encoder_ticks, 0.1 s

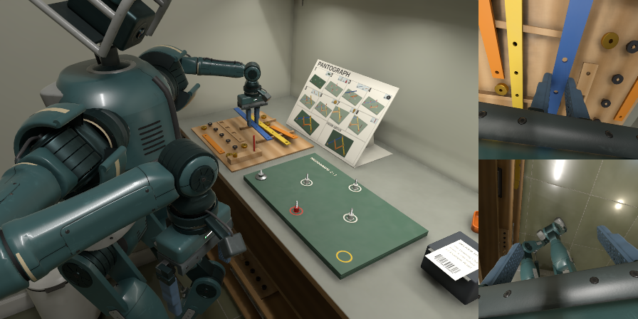R joints 128 81 -115 132 -77 96 -106, 311 -312 231, -1 0 -100, -38 -92 0, 110. L joints 108 117 -115 103 80 -82 -66, 218 597 72, 0 1 -100, -81 -59 0, 21. Torso joints 395. Base. Camera 466 -663 676, -20 83 -52, 97 22 -3
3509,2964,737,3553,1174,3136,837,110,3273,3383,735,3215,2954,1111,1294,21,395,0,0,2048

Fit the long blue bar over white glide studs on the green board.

3509,2963,738,3551,1176,3137,836,110,3287,3364,789,3267,2974,1037,1397,0,394,0,0,2048
